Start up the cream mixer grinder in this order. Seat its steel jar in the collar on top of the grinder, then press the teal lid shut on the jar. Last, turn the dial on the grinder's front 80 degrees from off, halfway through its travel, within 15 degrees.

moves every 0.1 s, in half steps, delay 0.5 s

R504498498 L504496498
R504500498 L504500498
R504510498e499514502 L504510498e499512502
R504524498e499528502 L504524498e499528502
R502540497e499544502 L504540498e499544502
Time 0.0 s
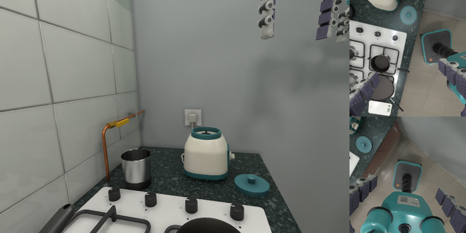C511 R642476395500600500598500519116e716410318 L560482344500600500598500519116e649411285

R501552498e499552502 L501552498e499550502
R501562498e499554502 L501562498e497554501
R504560498e499554502 L501558498e497554501
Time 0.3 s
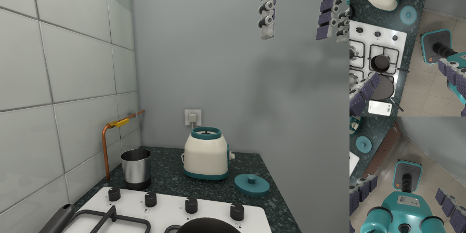C511 R642476395500600500598500519116e716411318 L560482344500600500598500519116e649411285

R504556498e500554500 L504554498e500554500
R504550498e500554500 L504550498e500554500
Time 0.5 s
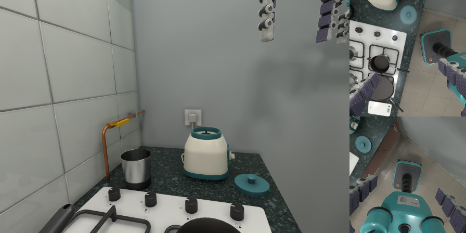C511 R642479395500600500598500519116e716414318 L560485344500600500598500519116e649415285

R504550498e499554502 L504550498e500554500
R504550498e499554502 L504550498e500554500
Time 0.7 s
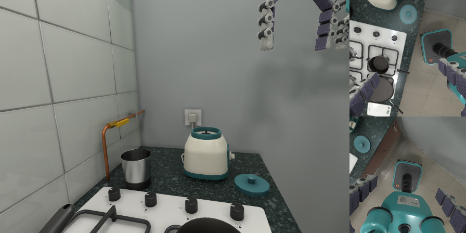C511 R642484395500600500598500519116e716418318 L560489344500600500598500519116e649419285

R501550498e499554502 L504550498e500554500
R501550498e499554502 L504548498e500554500
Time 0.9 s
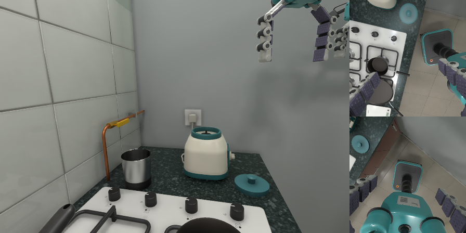C511 R642489395500600500598500519116e716423318 L560495345500600500598500519116e649424285

R502550497e499554502 L504550498e500554500
R504552498e500554500 L501550498e499554502
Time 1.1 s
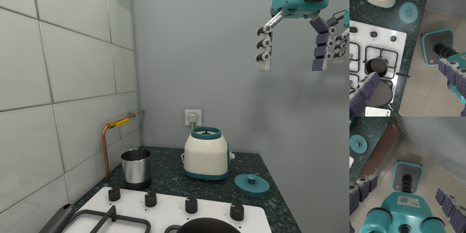C511 R642494395500600500598500519116e716427318 L560499344500600500598500519116e649428285

R504550498e500554500 L501550498e499554502
R504548498e500554500 L501548498e499554502
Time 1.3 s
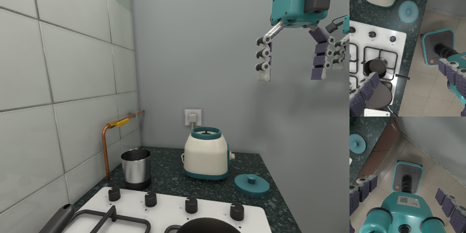C511 R642498395500600500598500519116e716432318 L560504344500600500598500519116e649433285

R504540498e500554500 L504542498e500554500
R504530498e500546500 L504530498e501546498
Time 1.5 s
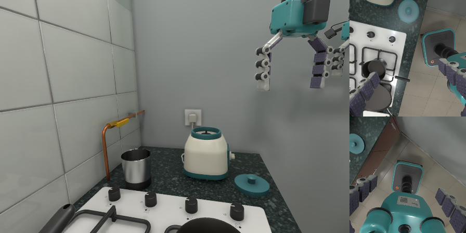C511 R641503395500600500598500519116e716436318 L560508344500600500598500519116e649437285

hold
hold
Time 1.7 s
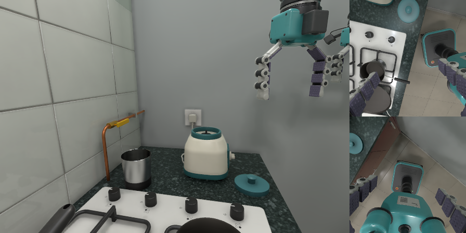C511 R642507395500600500598500519116e716441318 L560513344500600500598500519116e649442285

hold
hold
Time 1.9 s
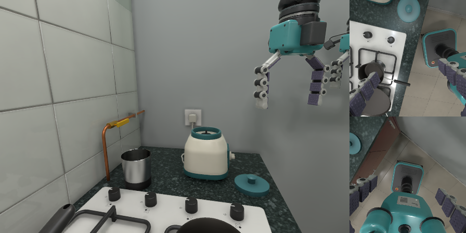C511 R642512395500600500598500519116e716445318 L560517345500600500598500519116e649446285

L485504507503494502500
R501498498 L465512519507486507500
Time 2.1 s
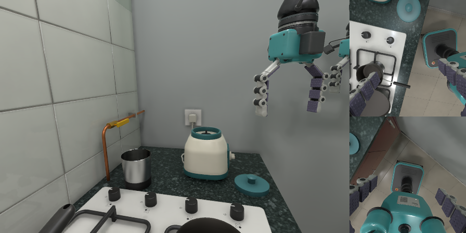C511 R642514395500600500598500519116e716449318 L560520344500600500598500519116e649450285

L435522538512476511500
L410530552515468513500
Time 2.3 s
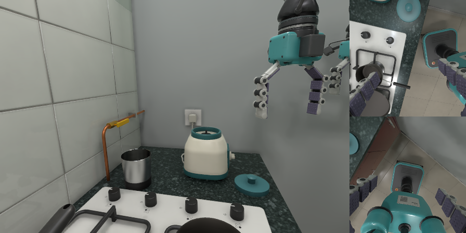C511 R642515395500600500598500519116e716449318 L560520344500600500598500519116e649450285

L395536561519462515500
L387538565519460518500
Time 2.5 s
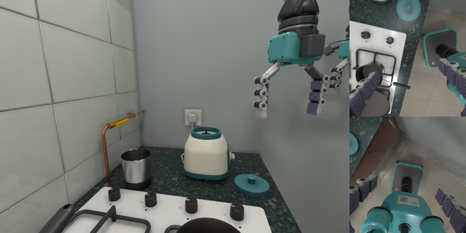C511 R642515395500600500598500519116e716449318 L560520345500600500598500519116e649450285

L386538567521458519500
L386538567521458519500
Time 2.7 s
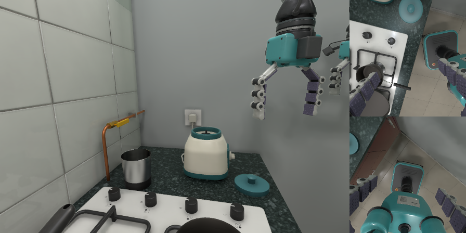C511 R642515395500600500598500519116e716449318 L557522346498600502597501524116e646449287

L386540567522458520500
L383540567522458520500
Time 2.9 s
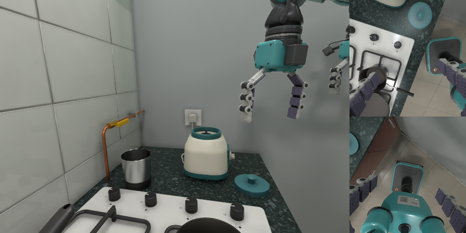C511 R642515395500600500598500519116e716449318 L549525351494600506594503533116e641448291

L383538567522456520500
L383538567521456519500
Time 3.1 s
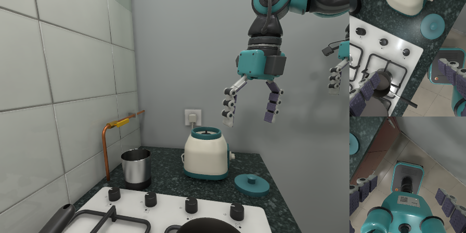C511 R641515395500600500598500519116e716449318 L539528357489599510590506544116e634448295

L383538567521458519500
L383538567520458521500
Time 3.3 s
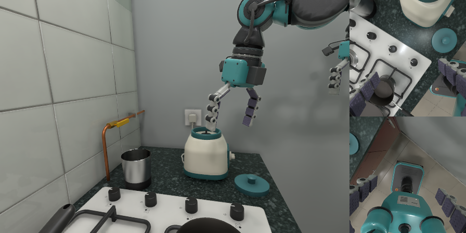C511 R642515395500600500598500519116e716449318 L529532363482597514583507555116e628449299

L384538566521458522500
L384538566522458520500
